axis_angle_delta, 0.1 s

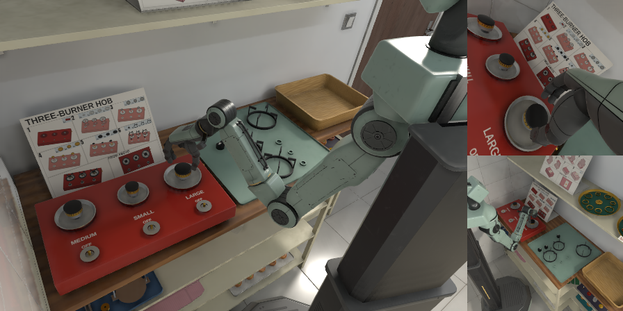R 448 385 150, 0 0 -100, 62 78 0, 68, tips 20 13 149, 31 99 150, 8 100 150, -13 48 80. Base. Camera -385 467 909, 72 -23 -65, -22 -97 9

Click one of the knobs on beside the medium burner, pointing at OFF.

position: 0.0 0.0 0.5; thumb: -0.1 0.0 0.0; index: 0.0 0.0 0.0; middle: 0.0 0.0 0.0; ring: 0.0 0.0 0.0
